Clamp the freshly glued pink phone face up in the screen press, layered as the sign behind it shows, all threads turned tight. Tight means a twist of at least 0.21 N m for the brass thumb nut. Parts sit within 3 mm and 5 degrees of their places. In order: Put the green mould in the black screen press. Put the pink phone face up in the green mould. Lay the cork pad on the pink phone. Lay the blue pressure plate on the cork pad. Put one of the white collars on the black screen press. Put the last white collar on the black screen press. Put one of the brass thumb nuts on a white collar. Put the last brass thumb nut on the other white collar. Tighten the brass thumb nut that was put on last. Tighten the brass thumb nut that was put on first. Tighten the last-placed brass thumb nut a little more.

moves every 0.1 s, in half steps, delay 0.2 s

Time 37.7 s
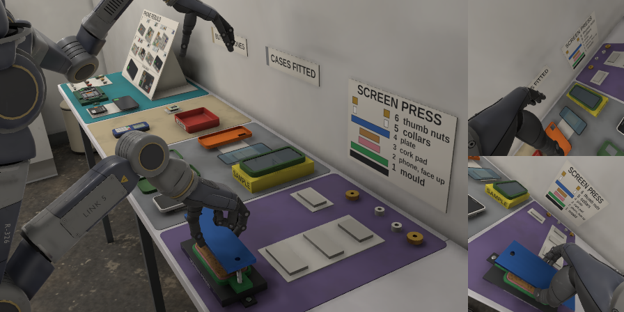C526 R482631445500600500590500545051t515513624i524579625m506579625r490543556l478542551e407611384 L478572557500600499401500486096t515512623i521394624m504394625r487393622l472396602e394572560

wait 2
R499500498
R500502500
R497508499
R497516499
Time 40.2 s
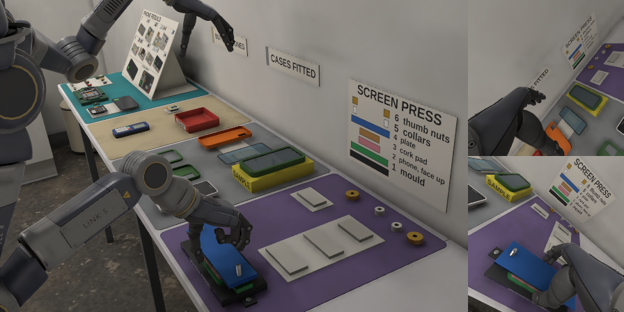C526 R482639446500600500590500545064t515507624i524586625m507586625r490540561l479539556e405610381 L477572557500600499401500486096t515512623i521394624m504394625r487393622l472396602e394572560

R499478498r500500502l500500502
Rr500500502
Rr500500502
Rr500500502
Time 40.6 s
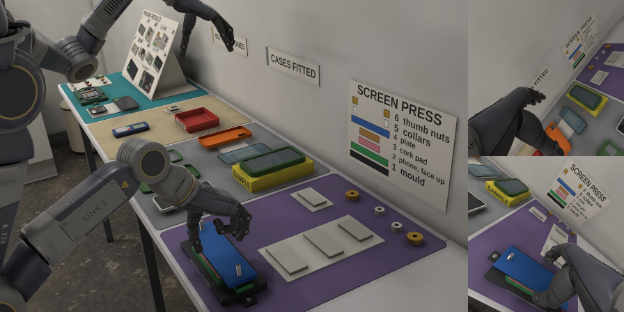C526 R482633446500600500590500545064t515507624i524586625m507586625r490540564l479539559e406611383 L477572557500600499401500486096t515512623i521394624m504394625r487393622l472396602e394572560

hold
Ri499502500
Rt500496501i498506501m499490498
Rt500489500i495513500m498467479
R497498499t500484499i494516498m499461461
Rt500486498i494512497m501473459
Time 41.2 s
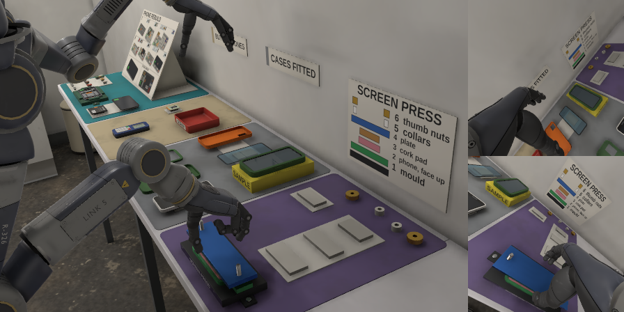C526 R482634446500600500590500545065t515506625i523589626m506583625r490540566l479539559e406611383 L477572557500600499401500486096t515512623i521394624m504394625r487393622l472396602e394572560

Ri496506498
hold
Rm500500494
hold
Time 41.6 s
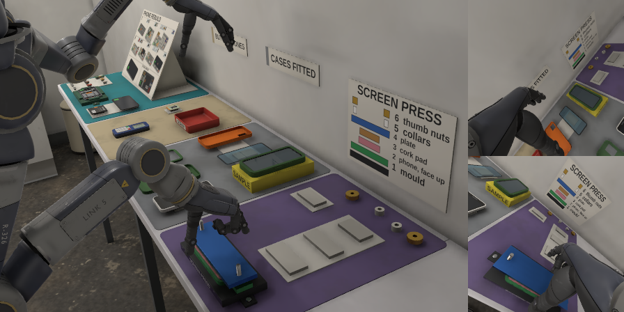C526 R482633446500600500590500545070t515489623i516605624m506544580r490540566l479539559e406611383 L477572557500600499401500486096t515512623i521394624m504394625r487393622l472396602e394572560

Rt500504501i500496501
R509496501503502501500t500514501i500483502
R521492506504506501500t500516501i500482502
R542486512510516499500t500512500i500486500
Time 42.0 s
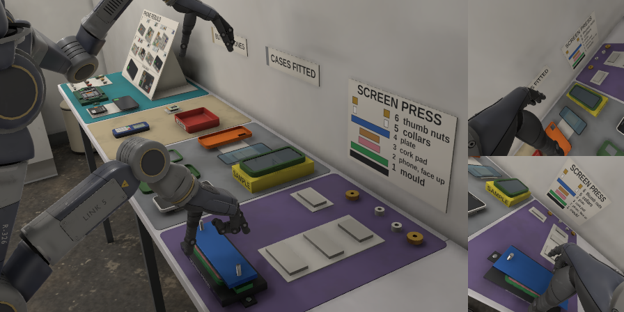C526 R482633446500600500590500545070t515489623i515604624m506544575r490540566l479539559e406611383 L477572557500600499401500486096t515512623i521394624m504394625r487393622l472396602e394572560

R563480520516524499500t500512500i500488500
R577482526518528498500t500514500i500488500
R584486528520530498500t500513500i500488500
R584492528520530498500t500510500i500495500
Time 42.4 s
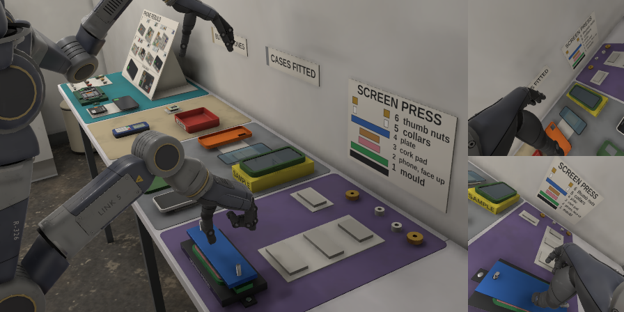C526 R491631449500600508594497534042t515507624i515583625m506544574r490540566l479539559e411613391 L477572557501600499401500486096t515512623i521394624m504394625r487393622l472396602e394572560

R582500529520530498500t500498500i500499500
R582506529522532497500t500503499i500492499m500500499r500500499
R582510529522532497500t500503500i500497500m501500500r500499500
R582512529520530498500t500507499i500494499m500500499r500500499
